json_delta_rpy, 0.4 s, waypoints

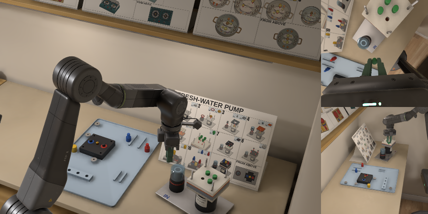R 470 -327 206, 0 1 -100, -95 -32 0, 15. Base. Camera -711 -540 1219, 81 17 -56, 23 -97 4

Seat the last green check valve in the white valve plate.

{"arm": {"position": {"x": -8.0, "y": -98.3, "z": 17.3}, "rotation": {"roll": -0.6, "pitch": -0.2, "yaw": -1.7}, "grip": 0.01}}
